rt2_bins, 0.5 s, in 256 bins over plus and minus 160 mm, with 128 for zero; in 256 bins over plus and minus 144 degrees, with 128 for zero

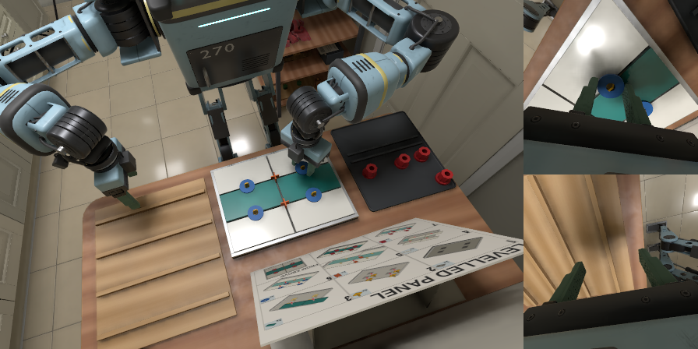R 400 -346 106, 1 1 -100, -100 0 -1, 81. L 447 69 47, 1 -1 -100, 87 50 0, 39. Base. Camera 811 -108 701, -50 9 -86, 30 95 -7

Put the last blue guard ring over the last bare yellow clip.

0 128 128 128 128 128 128 66 128 128 122 128 128 128 188 128 128 128
